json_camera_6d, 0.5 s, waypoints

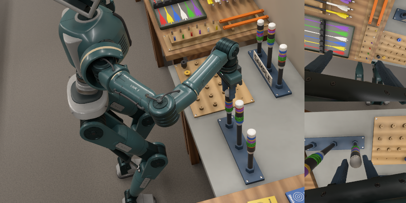R 281 -35 1451, 16 67 72, -39 -63 67, 37. L 163 -622 1772, 16 68 72, 20 69 -70, 110. Base. Camera 2049, -16 -68 -72
{"right": {"position": [0.281, -0.035, 1.451], "rotation": [-0.907, 0.390, -0.160, -0.389, -0.631, 0.671], "gripper": 0.037}, "left": {"position": [0.163, -0.622, 1.772], "rotation": [0.966, -0.255, 0.030, 0.203, 0.688, -0.697], "gripper": 0.110}, "base": [0.000, 0.000, 0.000]}

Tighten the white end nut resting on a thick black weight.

{"right": {"position": [0.281, -0.034, 1.451], "rotation": [-0.885, -0.227, 0.406, 0.438, -0.703, 0.560], "gripper": 0.015}, "left": {"position": [0.163, -0.622, 1.772], "rotation": [0.966, -0.255, 0.030, 0.203, 0.688, -0.697], "gripper": 0.110}, "base": [0.000, 0.000, 0.000]}
